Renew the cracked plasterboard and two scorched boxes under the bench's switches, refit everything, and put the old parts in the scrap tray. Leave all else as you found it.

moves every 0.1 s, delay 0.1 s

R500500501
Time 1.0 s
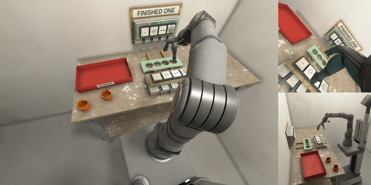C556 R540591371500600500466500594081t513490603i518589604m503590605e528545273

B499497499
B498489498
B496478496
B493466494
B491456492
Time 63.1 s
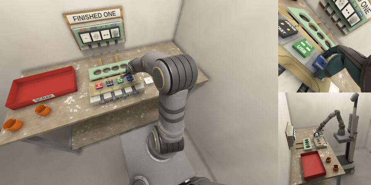C556 R484642379500600500466500594057t513505605i520573605m506575605e521550296

Rt500508500i500495500m500495499
Rt500503500m500496500
Rt500504500i500495500m500495500
Rt500503500i500495500m500495500
Rt500503500i500495500m500495500
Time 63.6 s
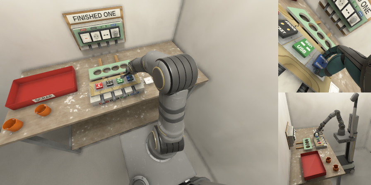C556 R484642379500600500466500594045t513512605i520568605m505570605e521550296

Rt500499500i500499500m500495500
Rt500508499i499496499
R500500500t502528492i499486497m500488496
Rt504544481i498477494m499480492
Rt506547477i498474493m499476491
Rt506547476i497472492m499475490
hold
Ri497472491
Rt506547475
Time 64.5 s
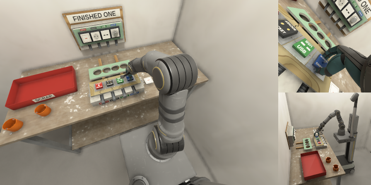C556 R484642379500600500466500594037t513515605i521565605m506565605e521550296

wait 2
R500498500501500501500
R500497500503500501500
R500495500504500502500
R500493500504500502500
R500492500504500502500
R500495500503500501500
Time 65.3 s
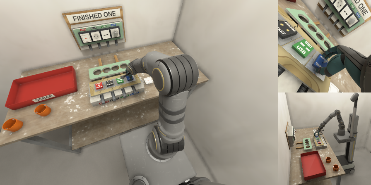C556 R484641379499600504467496594037t513515604i521565605m507565605e521550295

R500497500
hold
hold
hold
R501496501498500499500t506542480i496476493m498478492
R501492501496500499500t506536486i496480495m498481494
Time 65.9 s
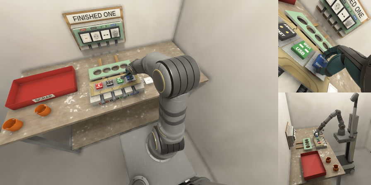C556 R484640379498600506467493594037t512515604i522565605m507565605e521549293

R501487502495500498500t505533489i497482496m498483495
R500483502495500499500t504530490i498483496m499485495
R503478508t502528491m500486496
R507475517t501527492i499485497m500487496
R515480533t501526493m500488497
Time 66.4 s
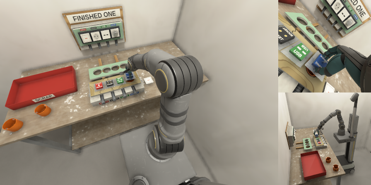C556 R484634379500600501467499594038t515514604i519565605m505565605e523549293

R521488547t500525493i499486497
R526496556t500525494m499489497
R527499559500500500500t500524494i499487498e514523544
R527501559
R527503559
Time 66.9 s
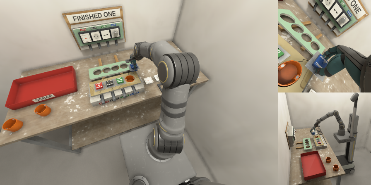C556 R492629397500600500466500594038t513514604i520565605m505565605e526554304

R526509558
R525517555
R521530546
R516539535
R509542520
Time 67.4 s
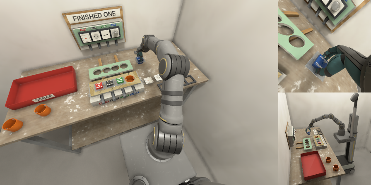C556 R502634421500600499466501594038t513514604i520565605m505565605e530569323

R504538510
R501532503
R500525501
R500516500
hold
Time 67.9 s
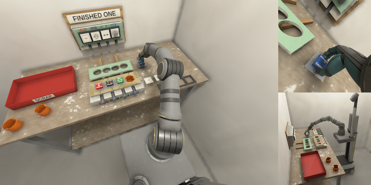C556 R505650426500600500467500594038t513514604i520565605m505565605e531579329

Rt501523495
hold
hold
Rt501518496i500491498m500492498
Rt500506499i500497499m500497499
R500500500t500499500i500501500m500501500
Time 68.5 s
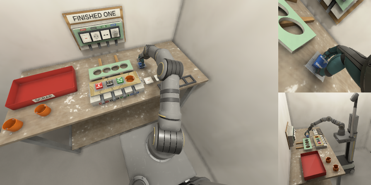C556 R505652426500600500467500594039t513513604i520565605m505565605e531580329

Rt500499500i500501500m500501500
Rt500499500i500502500m500502500
Rt500498500i500503500m500502500
Rt500494500i500505500m500505500
Rt500493500i500506500m500506500
Rt500496500i500504500m500504500
hold
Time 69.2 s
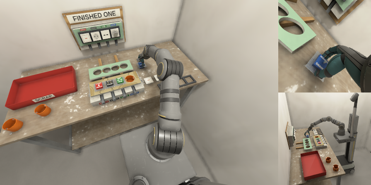C556 R505652426500600500467500594054t513506605i520572605m505572605e531580330

hold
Rt500501500
R500497500
R499484499
R497468498
R490455491
R480452482
R469460470
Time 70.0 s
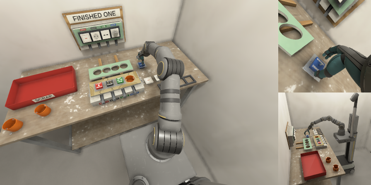C556 R504644425500600500467500594054t513506605i520573605m505572605e530576327

R460471462
R454484457
R452493456
R451498456
R451500456
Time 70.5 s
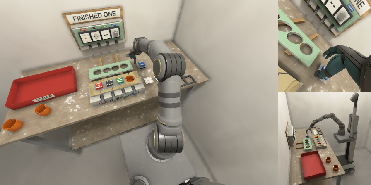C556 R490632412500600500467499594054t513506605i520573605m505572605e524562316

R451500455
R451499455
R451499455
R452499455
R452500455
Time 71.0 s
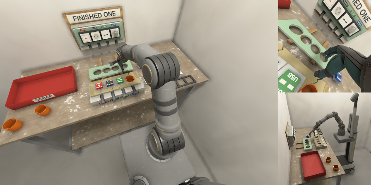C556 R467632392500600500467500594054t513506605i520573605m505572605e514555304

R452500455
R451500455
R451499456
R454499458
R458500462
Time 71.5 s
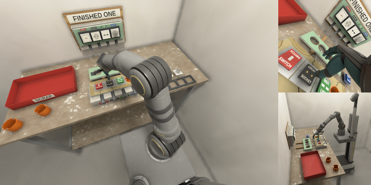C556 R446632373500600500467500594054t513506605i520573605m505572605e507553296

R469505471
R480510482
R491510492
hold
hold
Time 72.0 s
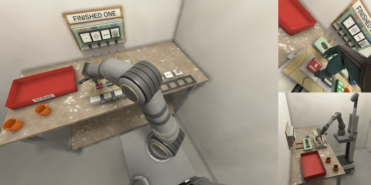C556 R434634361500600500467500594054t513506605i520573605m505572605e501554293

hold
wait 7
R502508500
R502516500
R502521500
R501518500
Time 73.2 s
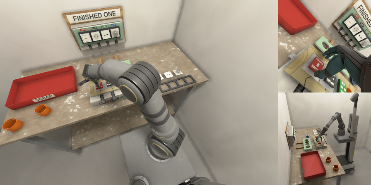C556 R434636361500600500466500594054t513506605i520573605m505572605e500555293

R501512501e498503505
hold
hold
hold
hold
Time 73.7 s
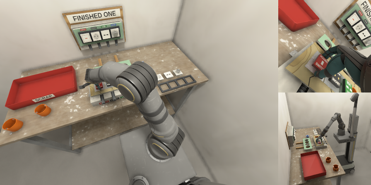C556 R434642361500600500467500594054t513506605i520573605m505572605e499556295

Rt500505500i500495500m500495500
hold
Ri500495500m501495500
Rt500504500i500495500m501495500
Rt500504500i500495500m500495500
Rt500504500i500495500m500498500
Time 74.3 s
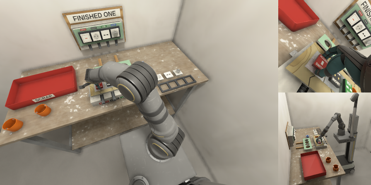C556 R434642361500600500467500594043t513511605i520567605m506567605e499556295

Rt501509499m500496499
Rt502529493i499487498m499487496
Rt505544482i498478494m499478492
Rt506547477i497475492m499476490
Rt506548476i497472491m499474489
hold
Rm499473489
Rt506548475
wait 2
R501498500501500500500
R501496500503500501500
